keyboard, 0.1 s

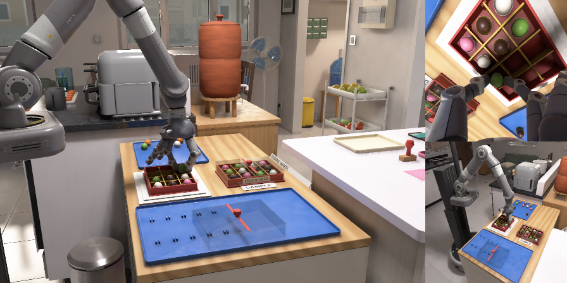R -110 476 1304, 7 100 -4, -86 8 51, 27, tips 0 -25 176, 30 125 157, 0 25 177, -30 125 157. Base. Camera 535, 0 29 96, 100 1 0

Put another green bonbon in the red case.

> z2 thumb 0 -3 0 middle 0 2 1
